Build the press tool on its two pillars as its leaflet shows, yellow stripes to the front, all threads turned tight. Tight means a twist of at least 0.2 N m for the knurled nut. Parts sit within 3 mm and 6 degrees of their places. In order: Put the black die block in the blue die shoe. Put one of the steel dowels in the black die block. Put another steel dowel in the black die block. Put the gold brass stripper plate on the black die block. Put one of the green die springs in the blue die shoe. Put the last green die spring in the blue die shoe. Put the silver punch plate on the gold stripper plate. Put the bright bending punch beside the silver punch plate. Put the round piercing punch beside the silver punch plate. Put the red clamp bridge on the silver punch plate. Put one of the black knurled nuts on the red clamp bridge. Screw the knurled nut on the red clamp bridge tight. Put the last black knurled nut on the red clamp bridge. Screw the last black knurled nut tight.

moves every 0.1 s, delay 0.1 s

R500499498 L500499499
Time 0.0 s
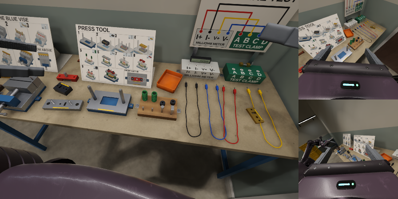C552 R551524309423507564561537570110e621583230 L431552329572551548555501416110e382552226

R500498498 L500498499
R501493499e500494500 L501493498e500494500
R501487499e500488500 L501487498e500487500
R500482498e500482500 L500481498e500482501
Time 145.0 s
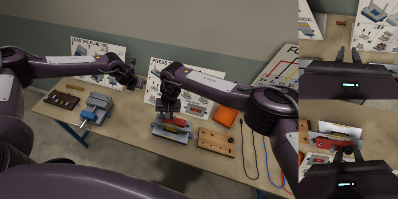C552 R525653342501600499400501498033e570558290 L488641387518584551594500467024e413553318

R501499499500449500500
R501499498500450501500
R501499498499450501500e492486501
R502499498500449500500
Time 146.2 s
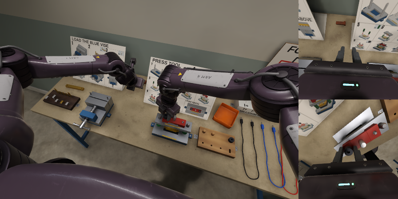C552 R525653342501600500572499431033e566545291 L488641387518584551594500467024e413553318

R500499498500450501500e498503500 Le503501502
R501498499500450501500e498501501
R502499499500449500500e496502501
R501501497500449500500e497503500
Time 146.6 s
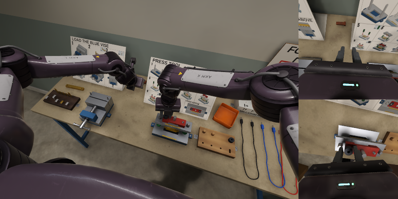C552 R525653342501600500600499502033e566546291 L488641387518584552594500467024e413553318

R500499498500450500500e497502500
R500499499500450500500e497504501
R500499498499449500500e496504500
R502499498499449500500e496501501
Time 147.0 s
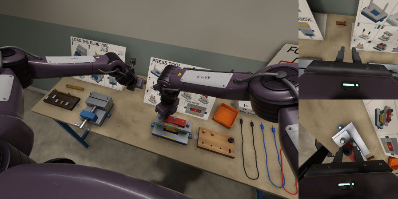C552 R525653342501600500570499572033e566546291 L488641387518584551594500467024e413553318

R501499498500449501500e498500500
R501499498500449501500e498500500
R501500498500450500500e495499502
R500499498500449500500
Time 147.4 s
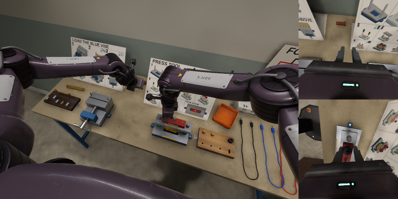C552 R525654342501600500498500600033e566546291 L488642387518584552594500467024e413553319

R501498499499450500500
R501499498499463500500
R500499498500484500500
hold
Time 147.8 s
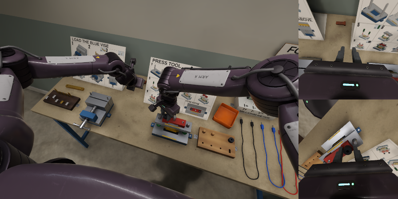C552 R525653342501600499434501575033e563541291 L488641387518584551594500467024e413553318

hold
R502499499500500500467
hold
hold
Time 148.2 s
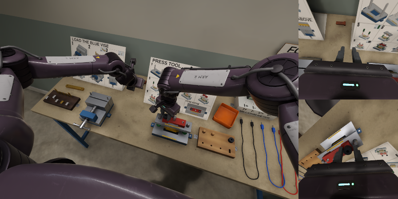C552 R525653342501600499432501573033e562541291 L488641387518584551594500467024e413553319

R500499498
hold
hold
hold
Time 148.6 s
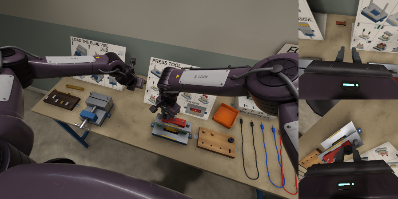C552 R525653342501600499432501573024e562541292 L488641387518584551594500467024e413553319

hold
R500499499500505500500
R500499499501524500500
R500499499501543500500
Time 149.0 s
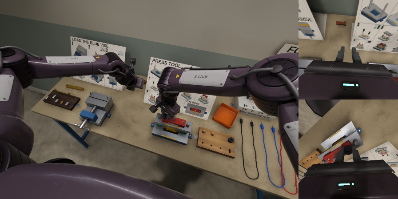C552 R525653342501600499434501575024e562541292 L488641387518584551594500467024e413553319

R500499499501551500500
R500499500501552500500
R500499500501552500500
R500499500501552500500
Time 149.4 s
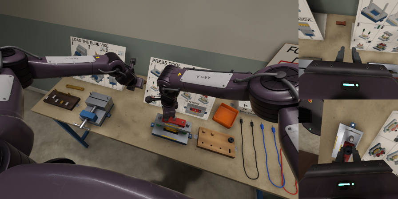C552 R525653342501600499499501600023e566547291 L488641387518584551594500467024e413553319

R500499500501552500500
R500498500502552500500
R500498500502552500500
R500498501501552500500
